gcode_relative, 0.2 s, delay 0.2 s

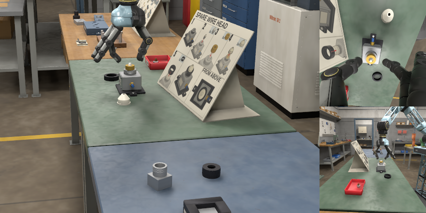R 708 73 1006, 1 0 -100, -96 28 -1, 54, tips 0 -40 175, 30 114 166, 0 37 177, -30 113 167. Camera -142 -1503 1436, 50 80 -32, 85 -52 1

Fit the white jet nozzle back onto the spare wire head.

G91 G1 X-27.0 Y-34.9 Z-7.0 A0.0 B0.0 C0.0 S80.3
M100 (thumb) 0.0 -1.0 -0.4
M100 (index) 0.0 1.3 -1.2
M100 (middle) 0.0 1.3 0.0
